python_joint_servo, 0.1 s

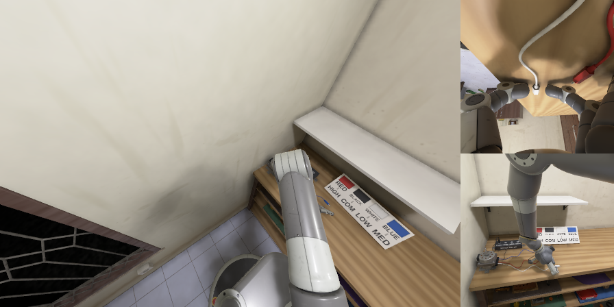R joints -56 73 -30 97 -9 45 34, 501 109 7, -2 -59 -81, 99 -13 8, 25, tips 0 -25 157, 30 126 155, 0 24 160, -30 124 157. Torso joints 892. Base. Camera -15 216 955, 38 49 -78, 79 -61 0
arm.servo_j([-0.969, 1.268, -0.517, 1.686, -0.152, 0.789, 0.592])
arm.gripper.move(0.025)
arm.move_thumb(0.000, -0.025, 0.157)
arm.move_index(0.030, 0.126, 0.155)
arm.move_middle(0.000, 0.024, 0.160)
arm.move_ring(-0.030, 0.124, 0.157)
torso.move(0.892)
base.move(0.000, 0.000, 0.000)

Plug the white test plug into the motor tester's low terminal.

arm.servo_j([-0.964, 1.274, -0.514, 1.676, -0.154, 0.795, 0.586])
arm.move_thumb(0.000, -0.025, 0.159)
arm.move_index(0.030, 0.125, 0.157)
arm.move_middle(0.000, 0.021, 0.160)
